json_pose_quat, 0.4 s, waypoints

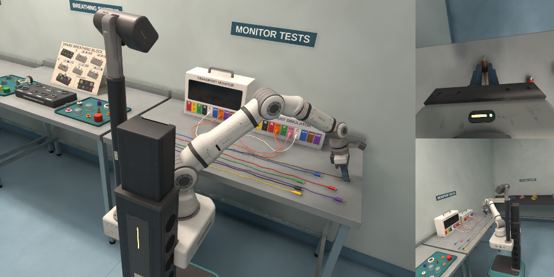R 491 -585 835, -3 -42 -91, -100 6 0, 13. Base. Camera -748 -417 1557, 82 32 -47, 40 -91 7
{"arm": {"position": [0.491, -0.585, 0.835], "rotation": [0.157, 0.669, -0.712, 0.146], "gripper": 0.013}, "base": [0.000, 0.000, 0.000]}

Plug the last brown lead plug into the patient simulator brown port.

{"arm": {"position": [0.503, -0.564, 0.883], "rotation": [0.131, 0.774, -0.596, 0.167], "gripper": 0.000}}
